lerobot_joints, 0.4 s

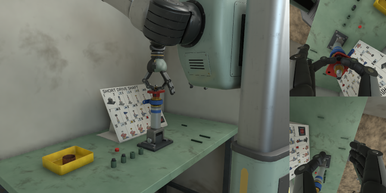R joints 132 53 -133 120 -72 17 -61, 458 -309 279, 0 0 -100, -85 -53 0, 63, tips 0 -41 144, 23 40 146, 0 40 146, -23 39 147. L joints 119 12 -109 115 -68 20 54, 423 11 281, 1 3 -100, 74 67 3, 9, tips 0 16 129, 23 -80 145, 0 -10 130, -23 -80 145. Torso joints 749. Base. Camera -437 635 423, 83 -54 -16, -55 -84 0
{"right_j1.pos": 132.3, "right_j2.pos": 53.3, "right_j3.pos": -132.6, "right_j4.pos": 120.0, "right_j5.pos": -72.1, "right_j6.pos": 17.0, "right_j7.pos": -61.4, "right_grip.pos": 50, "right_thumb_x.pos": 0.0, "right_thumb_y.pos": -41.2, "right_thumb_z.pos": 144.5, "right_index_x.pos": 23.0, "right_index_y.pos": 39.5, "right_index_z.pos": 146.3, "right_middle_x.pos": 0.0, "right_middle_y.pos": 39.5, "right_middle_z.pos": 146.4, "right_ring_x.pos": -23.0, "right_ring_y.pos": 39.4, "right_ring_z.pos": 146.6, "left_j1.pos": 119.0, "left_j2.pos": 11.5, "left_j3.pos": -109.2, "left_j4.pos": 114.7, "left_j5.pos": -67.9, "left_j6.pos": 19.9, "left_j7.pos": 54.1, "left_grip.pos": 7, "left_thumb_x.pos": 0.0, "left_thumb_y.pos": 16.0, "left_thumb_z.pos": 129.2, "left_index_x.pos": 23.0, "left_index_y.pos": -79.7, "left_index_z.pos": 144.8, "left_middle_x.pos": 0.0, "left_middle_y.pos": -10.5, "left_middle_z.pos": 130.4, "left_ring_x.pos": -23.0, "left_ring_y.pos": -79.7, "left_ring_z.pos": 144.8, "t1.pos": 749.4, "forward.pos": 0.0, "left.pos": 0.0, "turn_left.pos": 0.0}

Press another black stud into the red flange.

{"right_j1.pos": 132.3, "right_j2.pos": 53.3, "right_j3.pos": -132.6, "right_j4.pos": 120.0, "right_j5.pos": -72.0, "right_j6.pos": 16.9, "right_j7.pos": -61.4, "right_grip.pos": 51, "right_thumb_x.pos": 0.0, "right_thumb_y.pos": -41.7, "right_thumb_z.pos": 144.5, "right_index_x.pos": 23.0, "right_index_y.pos": 39.9, "right_index_z.pos": 146.4, "right_middle_x.pos": 0.0, "right_middle_y.pos": 39.9, "right_middle_z.pos": 146.5, "right_ring_x.pos": -23.0, "right_ring_y.pos": 39.8, "right_ring_z.pos": 146.6, "left_j1.pos": 119.0, "left_j2.pos": 11.5, "left_j3.pos": -109.2, "left_j4.pos": 114.8, "left_j5.pos": -67.9, "left_j6.pos": 19.9, "left_j7.pos": 54.2, "left_grip.pos": 15, "left_thumb_x.pos": 0.0, "left_thumb_y.pos": 20.9, "left_thumb_z.pos": 129.5, "left_index_x.pos": 23.0, "left_index_y.pos": -88.7, "left_index_z.pos": 139.8, "left_middle_x.pos": 0.0, "left_middle_y.pos": -17.3, "left_middle_z.pos": 130.8, "left_ring_x.pos": -23.0, "left_ring_y.pos": -88.7, "left_ring_z.pos": 139.8, "t1.pos": 749.7, "forward.pos": 0.0, "left.pos": 0.0, "turn_left.pos": 0.0}
